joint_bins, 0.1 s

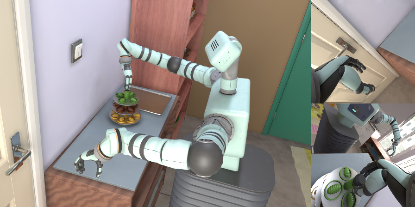R joints 76 50 -39 66 160 -134 -32, 541 -212 212, -1 1 -100, -47 88 1, 38, tips 12 14 105, 18 64 106, 3 64 106. L joints 47 117 -49 122 98 -43 45, 441 421 196, 0 0 -100, -100 3 0, 45, tips 13 -10 105, 18 -68 106, 3 -68 106. Torso joints 222. Base. Camera 94 1142 948, 18 -85 -50, -95 -27 12

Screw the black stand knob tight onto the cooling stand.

128 128 128 128 128 128 128 115 128 130 128 128 126 128 128 127 128 128 128 128 128 128 128 128 145 128 128 128 128 128 128 128 128 128 128 128 128 128
